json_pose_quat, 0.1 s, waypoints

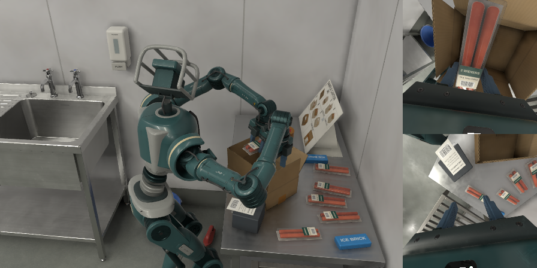R 344 -346 302, 1 0 -100, 92 39 1, 60. L 404 -80 229, -8 19 -98, 23 -95 -20, 50. Base. Camera -347 -1353 1174, 31 80 -52, 93 -37 -2
{"right": {"position": [0.344, -0.346, 0.302], "rotation": [0.005, 0.552, 0.834, 0.003], "gripper": 0.060}, "left": {"position": [0.404, -0.080, 0.229], "rotation": [0.099, -0.988, -0.119, 0.027], "gripper": 0.050}, "base": [0.000, 0.000, 0.000]}

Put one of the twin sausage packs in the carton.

{"right": {"rotation": [0.005, 0.552, 0.834, 0.002]}, "left": {"position": [0.402, -0.072, 0.165], "rotation": [0.103, -0.986, -0.125, 0.025], "gripper": 0.040}}
